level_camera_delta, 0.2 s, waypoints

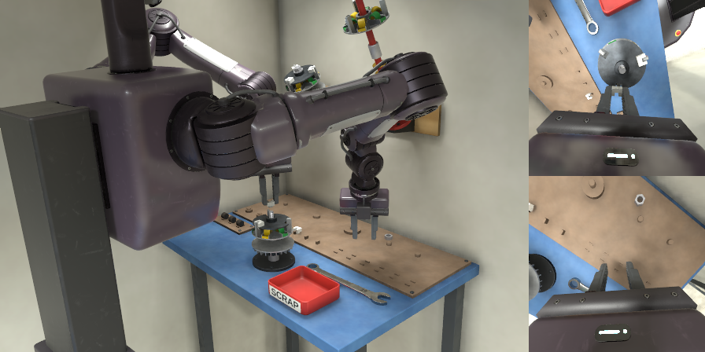R 216 539 1156, 6 97 26, 98 0 -21, 33. L -10 465 1229, 1 100 0, -98 1 -20, 18. Base. Camera 1472, -2 31 95, 100 5 0

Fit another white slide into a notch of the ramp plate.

R501500500 L495504499500506500482 B500500500
